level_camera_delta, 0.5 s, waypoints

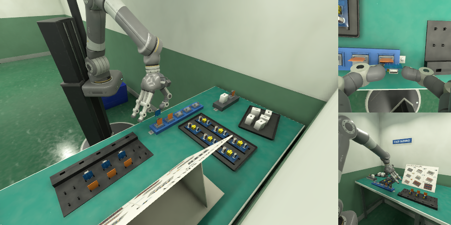R -56 430 585, 7 97 -25, -77 -10 -64, 24, tips 0 -27 158, 30 109 169, 0 21 160, -30 109 169. Base. Camera 564, 0 61 80, 100 0 0

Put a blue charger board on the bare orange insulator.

R555519557501500502485t500503498i500503497m500494497r500503497 B500500500
